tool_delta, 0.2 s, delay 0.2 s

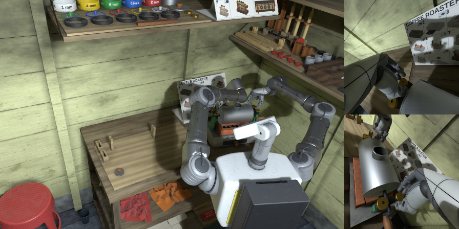R 607 975 1537, 0 100 0, -84 0 55, 28, tips 15 28 134, 25 72 136, 7 73 135, -11 44 71. L 331 975 1470, 0 100 0, 93 0 -36, 28, tips 15 -28 135, 26 -73 136, 7 -72 135, -11 -44 71. Base. Camera 1202, 4 58 82, 100 -7 0

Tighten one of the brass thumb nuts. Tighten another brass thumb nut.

R500500499500500500490t501505500i500495500m500496500r500500499 L500500500500500500489t501494500i500506500m500504500r500500500 B500500500
